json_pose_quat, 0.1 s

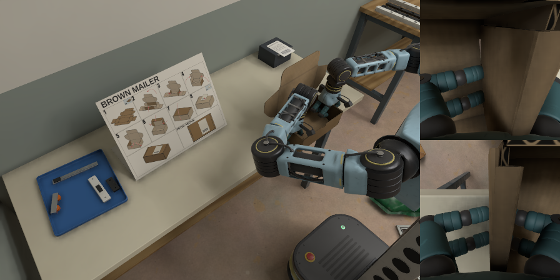R 430 -112 808, 1 1 -100, -2 100 1, 3, tips 19 -6 104, 19 14 105, -19 14 105, -19 -6 104. L 426 119 795, 0 24 -97, -1 97 24, 3, tips 19 7 107, 19 -13 106, -19 -12 106, -19 7 107. Base. Camera -35 801 1720, 53 -38 -75, -60 -80 -2
{"right": {"position": [0.430, -0.112, 0.808], "rotation": [0.003, -0.008, 1.000, 0.003], "gripper": 0.003, "thumb": [0.019, -0.006, 0.104], "index": [0.019, 0.014, 0.105], "middle": [-0.019, 0.014, 0.105], "ring": [-0.019, -0.006, 0.104]}, "left": {"position": [0.426, 0.119, 0.795], "rotation": [0.001, 0.006, -0.993, -0.119], "gripper": 0.003, "thumb": [0.019, 0.007, 0.107], "index": [0.019, -0.013, 0.106], "middle": [-0.019, -0.012, 0.106], "ring": [-0.019, 0.007, 0.107]}, "base": [0.000, 0.000, 0.000]}

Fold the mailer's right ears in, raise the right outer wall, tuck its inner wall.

{"right": {"position": [0.431, -0.111, 0.805], "rotation": [0.001, -0.009, 1.000, -0.017], "gripper": 0.000, "thumb": [0.019, -0.004, 0.103], "index": [0.019, 0.010, 0.104], "middle": [-0.019, 0.010, 0.104], "ring": [-0.019, 0.001, 0.099]}, "left": {"position": [0.426, 0.119, 0.791], "rotation": [0.003, 0.004, -0.992, -0.129], "gripper": 0.000, "thumb": [0.019, -0.005, 0.096], "index": [0.019, 0.003, 0.095], "middle": [-0.019, 0.004, 0.094], "ring": [-0.019, -0.012, 0.084]}, "base": [0.000, 0.000, 0.001]}
